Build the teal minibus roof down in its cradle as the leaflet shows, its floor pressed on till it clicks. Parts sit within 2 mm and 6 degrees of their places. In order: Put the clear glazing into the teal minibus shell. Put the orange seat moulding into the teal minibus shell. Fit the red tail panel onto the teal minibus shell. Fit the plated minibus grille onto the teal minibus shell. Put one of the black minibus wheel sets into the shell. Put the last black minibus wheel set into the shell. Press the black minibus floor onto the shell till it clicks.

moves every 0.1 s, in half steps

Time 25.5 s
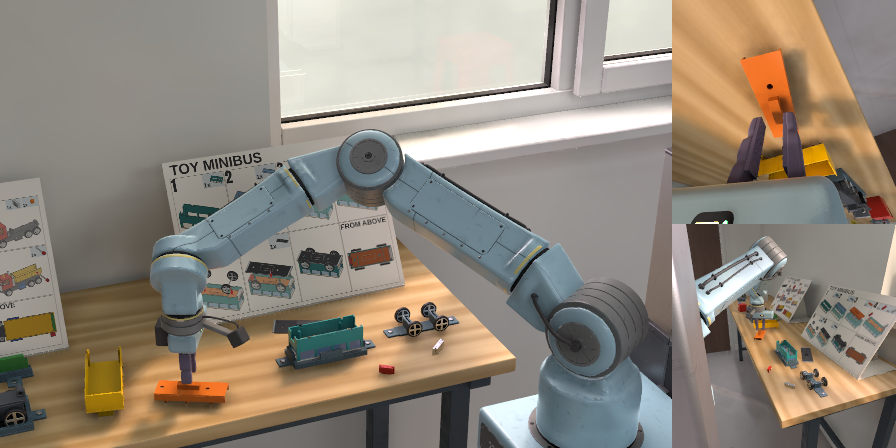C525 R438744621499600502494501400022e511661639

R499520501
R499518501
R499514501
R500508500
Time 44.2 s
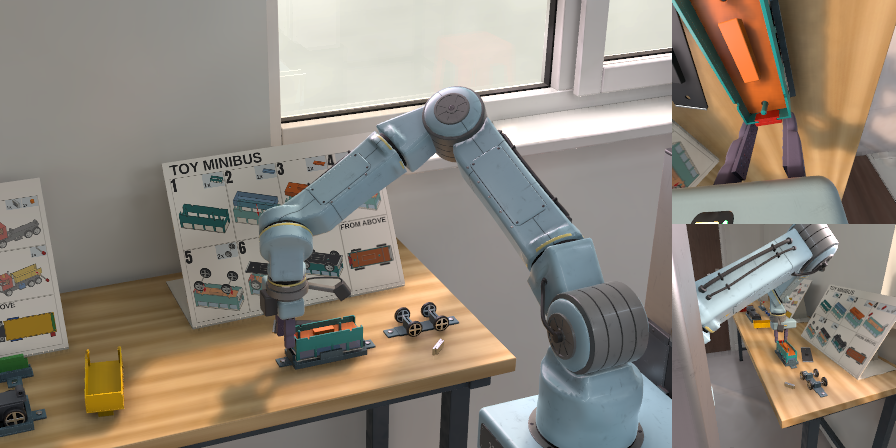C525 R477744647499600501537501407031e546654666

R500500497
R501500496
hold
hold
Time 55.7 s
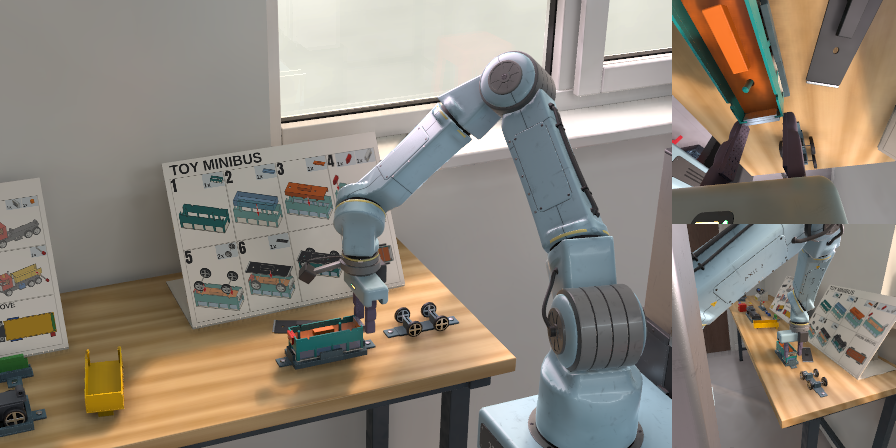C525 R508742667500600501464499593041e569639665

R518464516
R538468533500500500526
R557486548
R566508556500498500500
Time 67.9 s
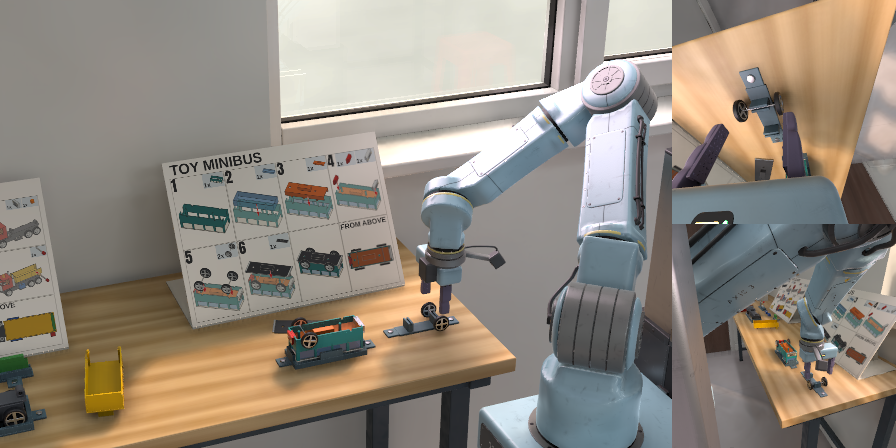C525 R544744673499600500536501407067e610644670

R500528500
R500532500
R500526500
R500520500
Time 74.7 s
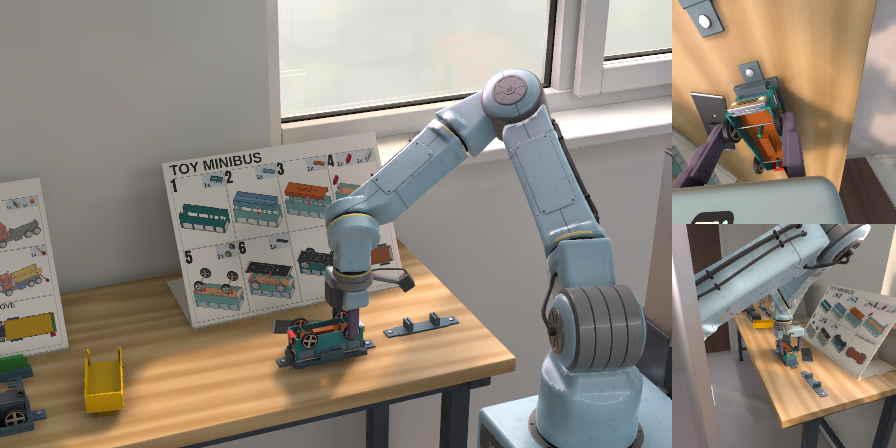C525 R504743653499600500535501406064e570648672

hold
hold
R500500500
hold
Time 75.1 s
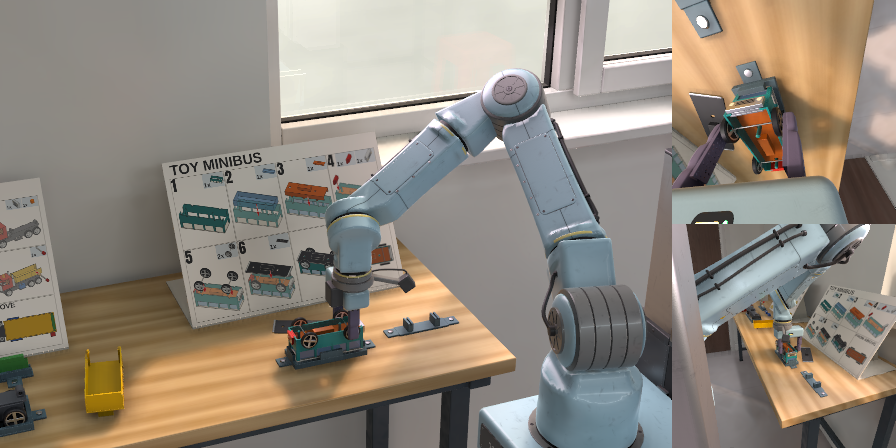C525 R504743652499600500535501406064e570648672

hold
R500490500
R500476500
R500456500
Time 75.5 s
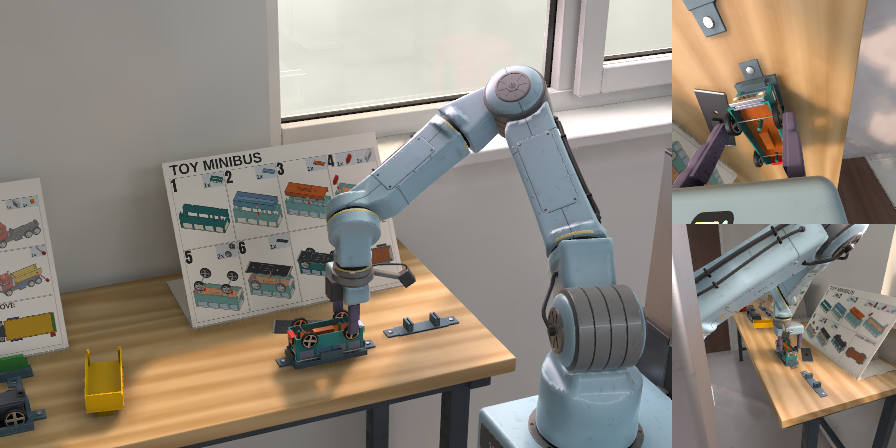C525 R504739652499600500535501406064e571647672

R499438501500502500460
R484448518500510500460
R462472545499520499460
R447506563499526499465
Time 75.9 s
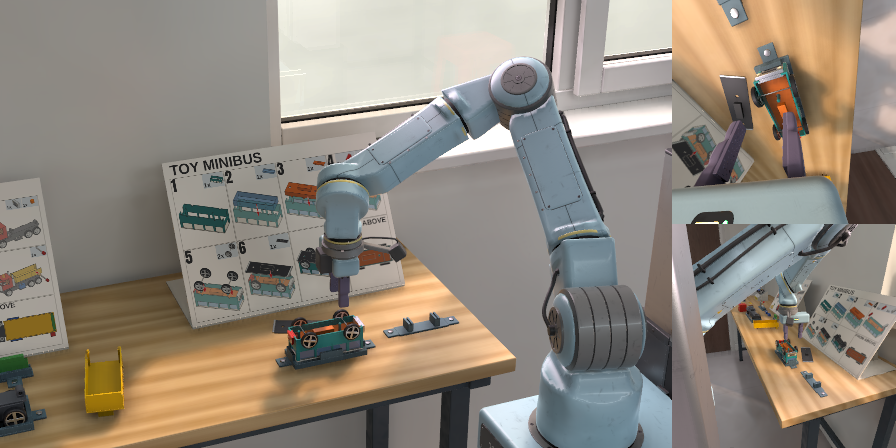C525 R500730657499600500528501404045e572642669

R444534566500528500500
R447548563500528500500
R448550561500528500500
R457548550501524501500
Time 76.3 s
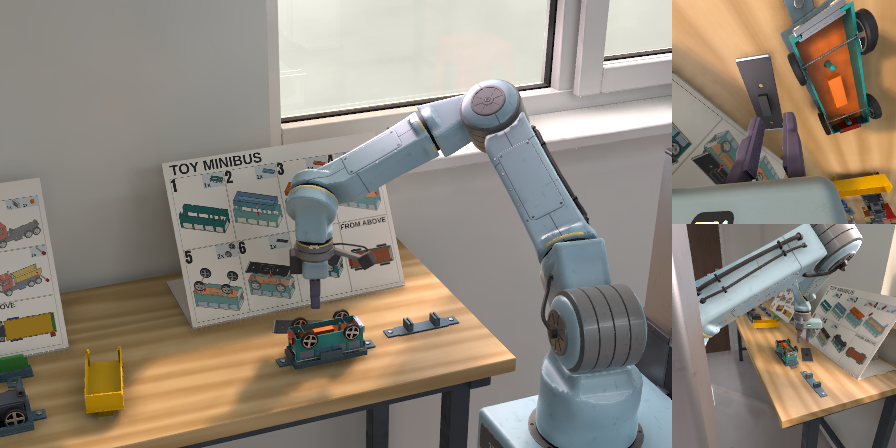C525 R487740672500600500505500400023e562653673

R468548536501516501500
R483540520501508501500
R494530508500504500500
R499516501
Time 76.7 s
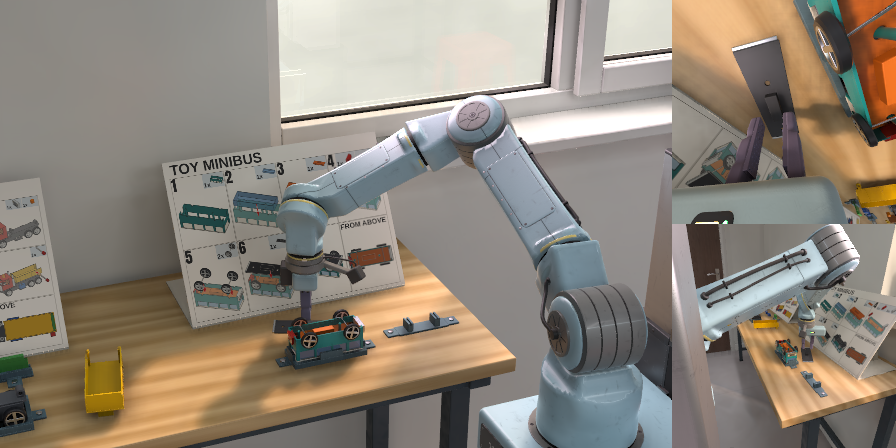C525 R484748676499600500499500400023e557660675

R499506501
hold
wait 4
R500504500501500501500
R500510500
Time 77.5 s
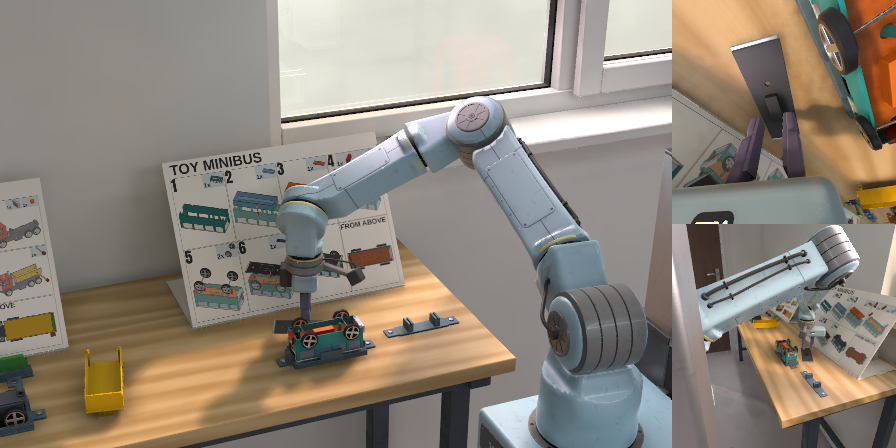C525 R484749677499600501499501400023e557661675

R501516501
R500520500
R501518499
R500512500
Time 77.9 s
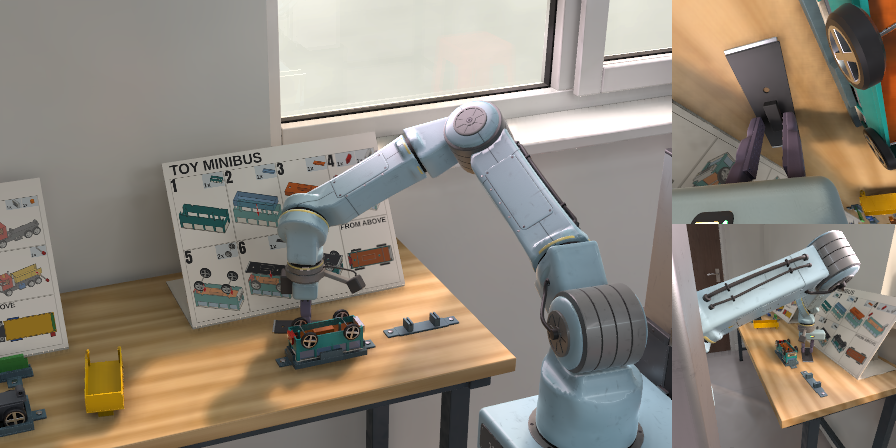C525 R484752676499600501499501400023e556663676

R501506501
R500504500
R500502503
R500502506
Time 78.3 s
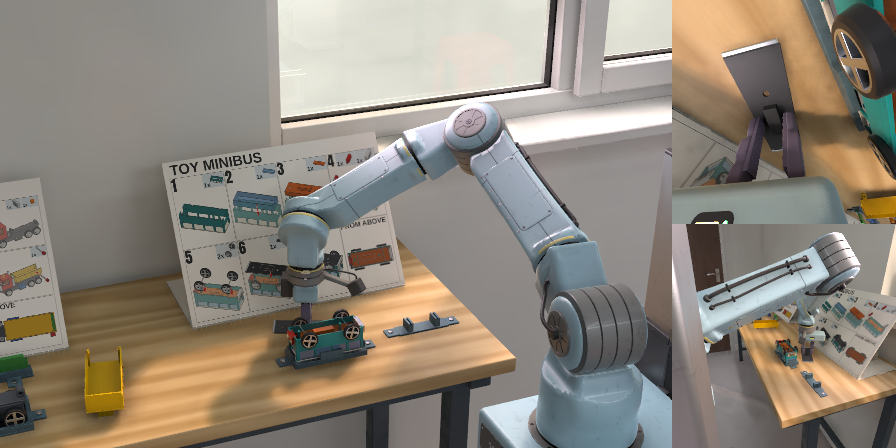C525 R484753677499600501499501400023e556664676

hold
hold
R500500500500500500477
hold
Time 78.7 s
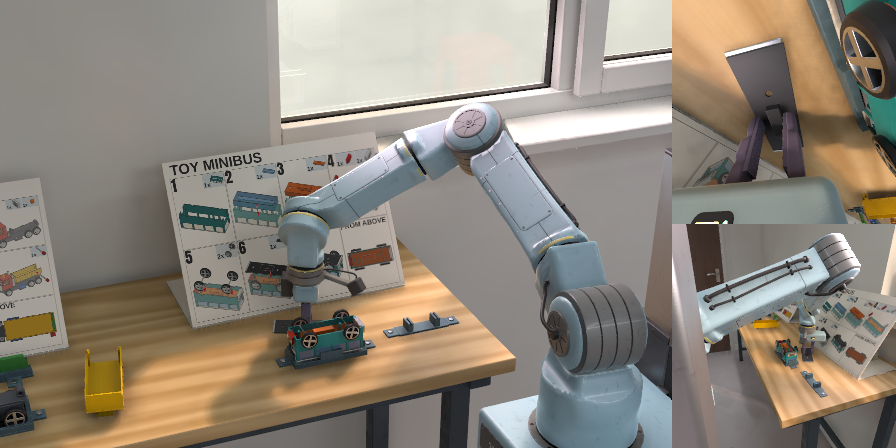C525 R484754677499600501499501400021e556664676

hold
hold
hold
hold
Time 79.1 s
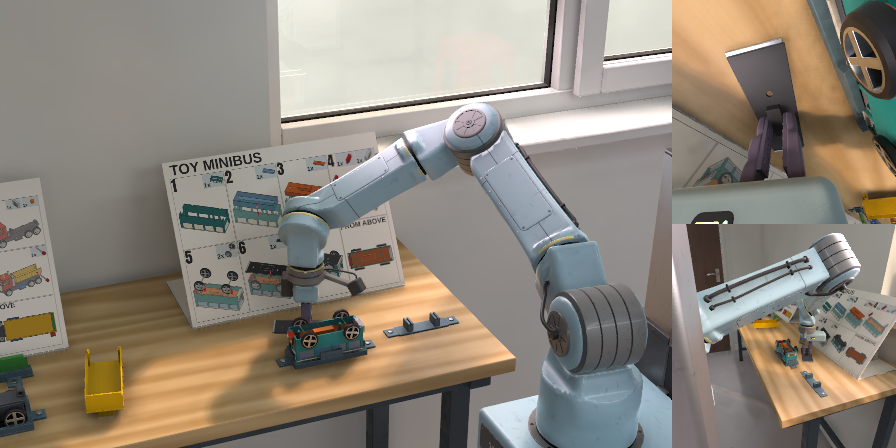C525 R484754677499600501499501400013e556664676

hold
hold
R500486500
R500468500
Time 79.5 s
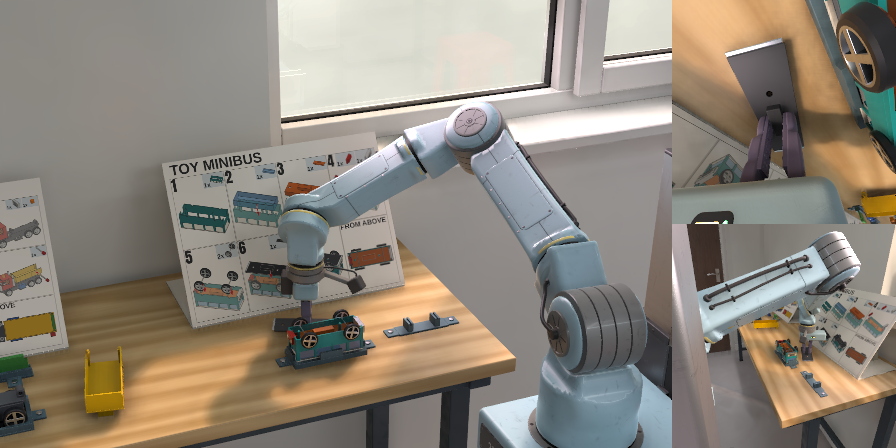C525 R484751677499600501499501400013e556664676

R500446500
R501430496500498500500
R506420480503490500500
R516426459506480500500
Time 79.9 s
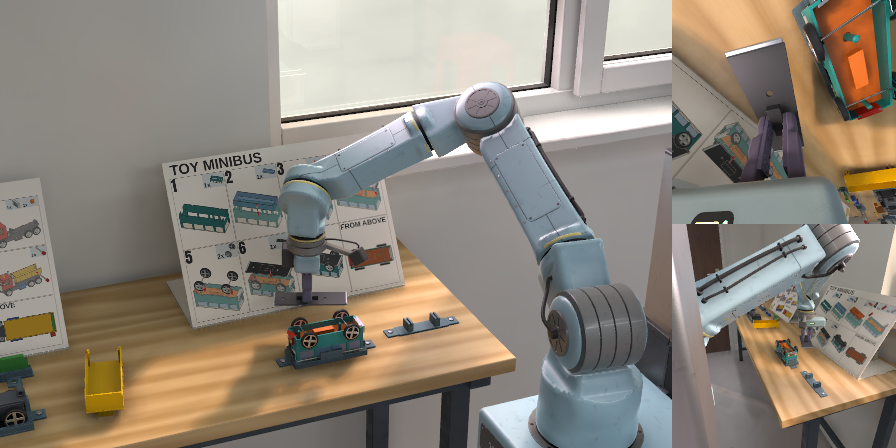C525 R485736674498600502504503400013e559654673

R524454435508468500500
R530486421508462500500
R527504427508466500500
R521508444507472502500
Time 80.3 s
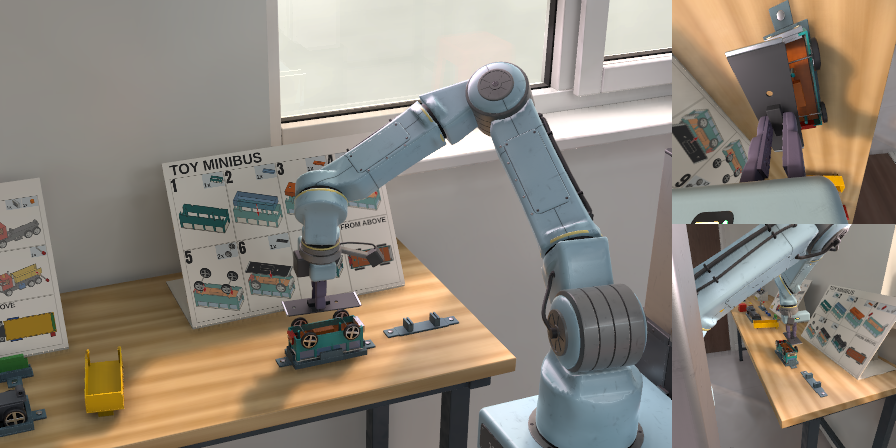C525 R491733659496600509529509405013e563644668

R513512462504482501500
R506514480501490501500
R502510493
R501504499
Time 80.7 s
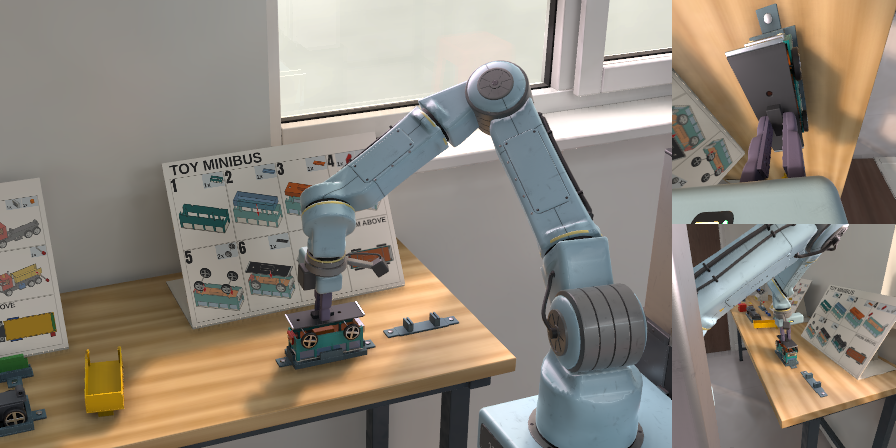C525 R492735655495599509536511407013e563643667

hold
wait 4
R500504500
R500508500
R500510500
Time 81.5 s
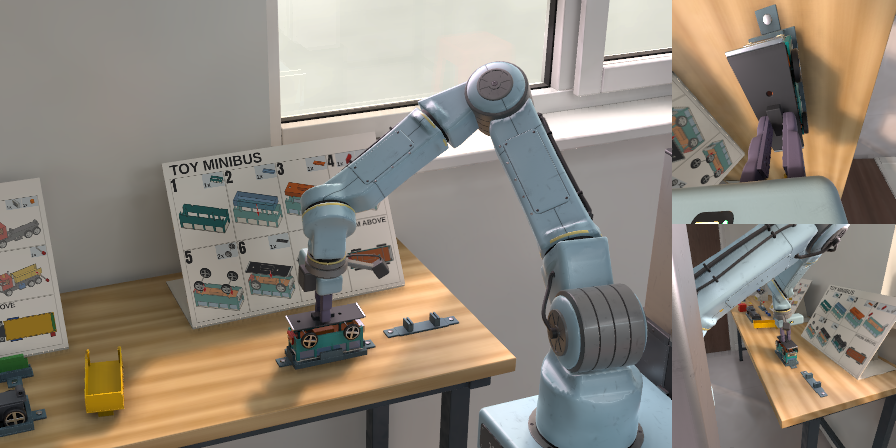C525 R492736655495599509536511407013e562644667

R500510500
R499508499499500499500
R500504497
R500502497494500497500
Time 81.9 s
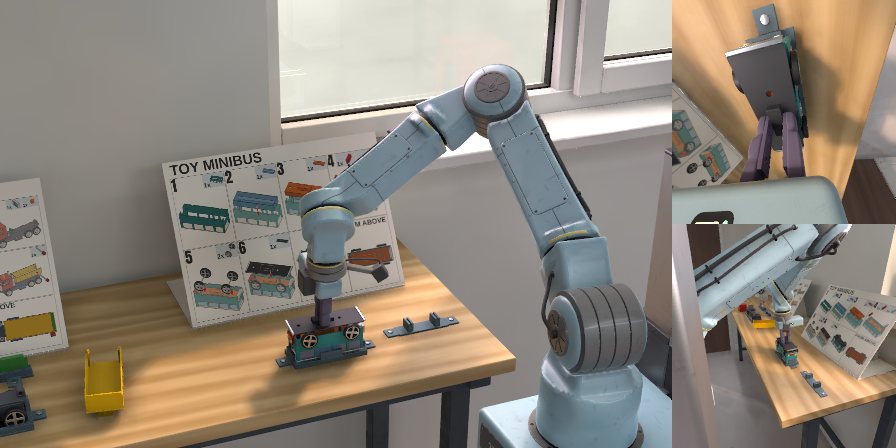C525 R492738654496600509536510407013e562645668

R501502499487500496500
R500504500486500494500
R499506501492500497500
R500510500
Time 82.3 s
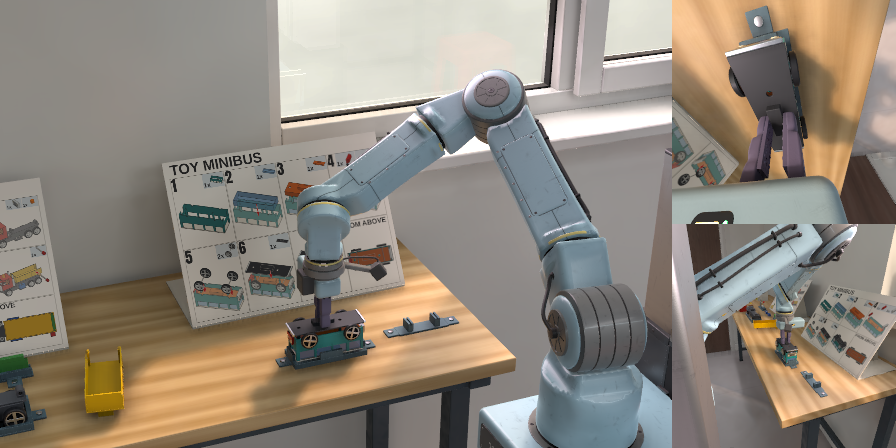C525 R492738654499600501536502407013e562648670

R501510501
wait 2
R500504500
R500508500
R500510500
R500514500
R500516500
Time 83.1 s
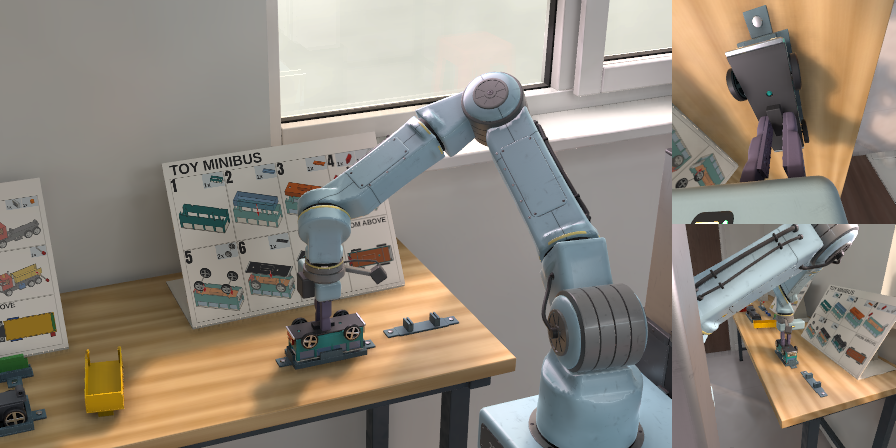C525 R492740654499600501536501407013e561649671

R500520500
R500522500
R500524500
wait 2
R500518500
R500512500
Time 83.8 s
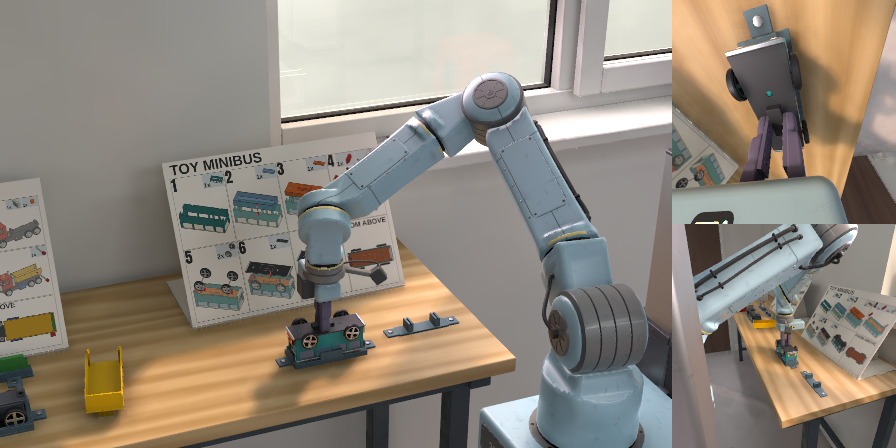C525 R492740654498600501536502407013e561649670

R500506500
R500502500499500499510
R500502500499500499506
hold
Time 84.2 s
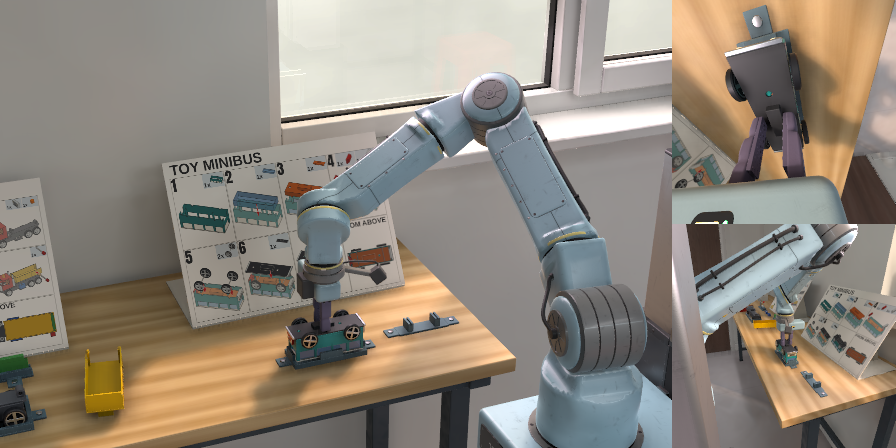C525 R492740654499600501536501407020e561649671

hold
hold
R501500499
hold
R500490497
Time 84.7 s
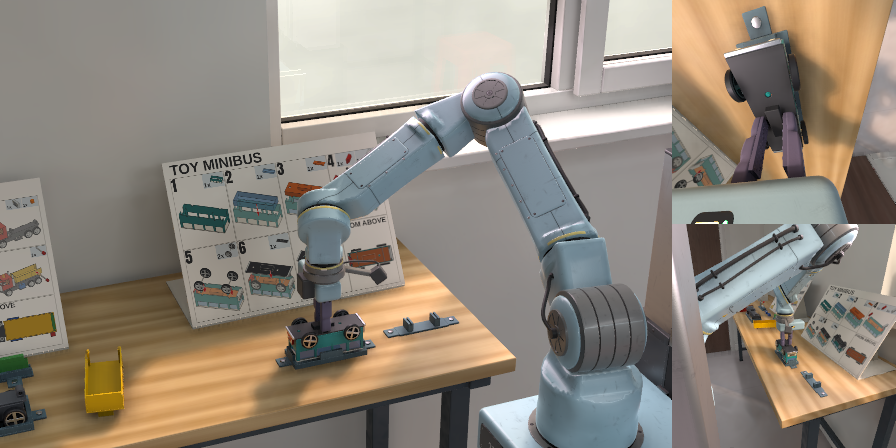C525 R492740654499600500536501407019e561649671

R500476497500500500526
R501456499
R507442499
R520434489e534462484
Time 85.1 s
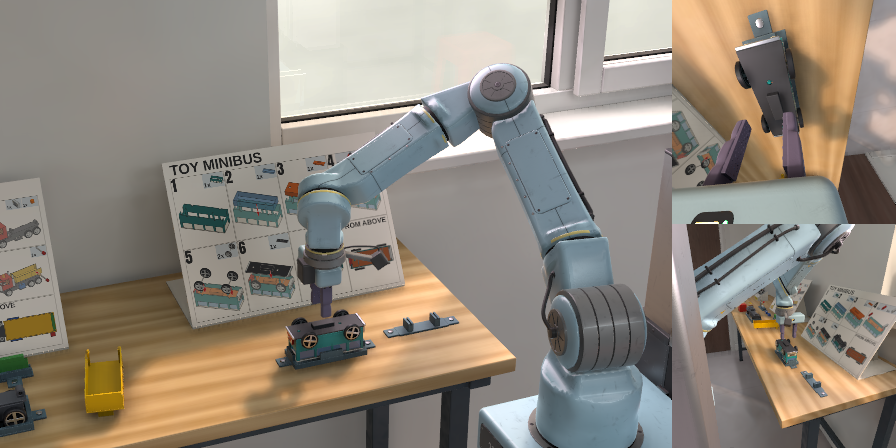C525 R493731654499600501536501407045e564644668

R536434479
R541446477
R540460478
R533470482
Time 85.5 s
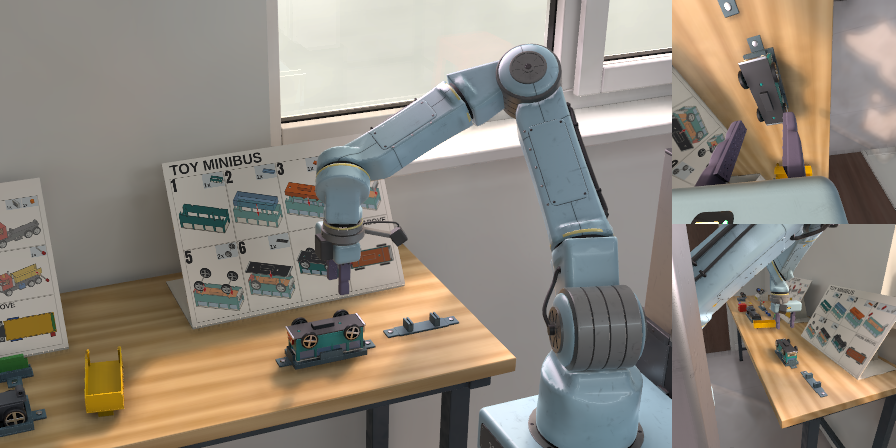C525 R501719649499600501536501407045e574635663

R526478486
R516488490
R510492493
hold
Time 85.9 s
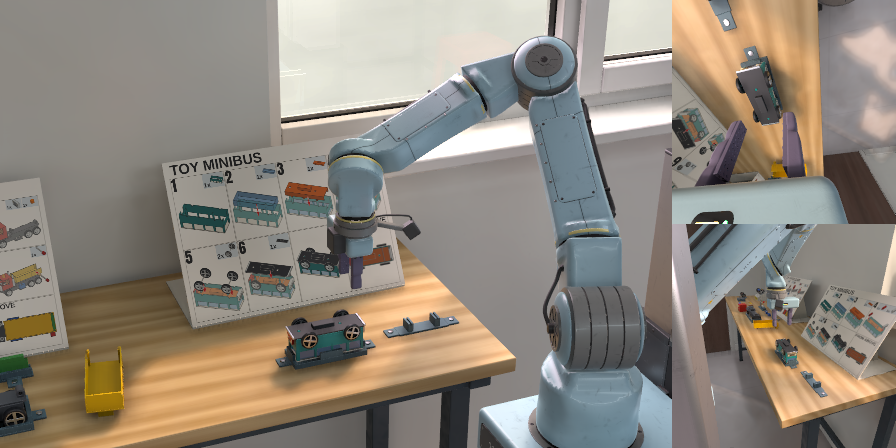C525 R505716647499600500536501407045e578632661

hold
R500500500
hold
hold
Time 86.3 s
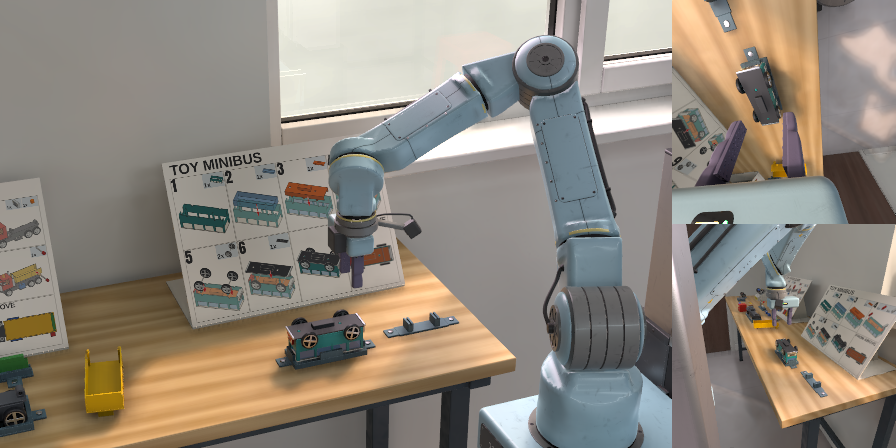C525 R505715647499600500536501407045e579631661

hold
hold
hold
hold
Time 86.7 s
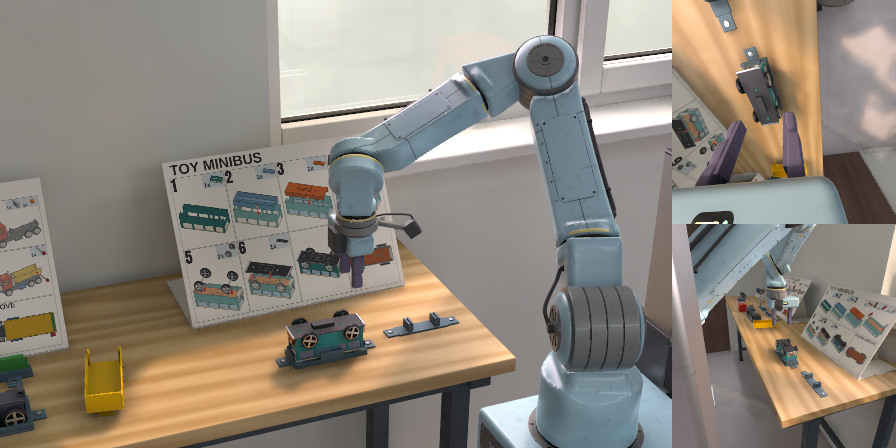C525 R505715647499600500536501407045e579631661

done
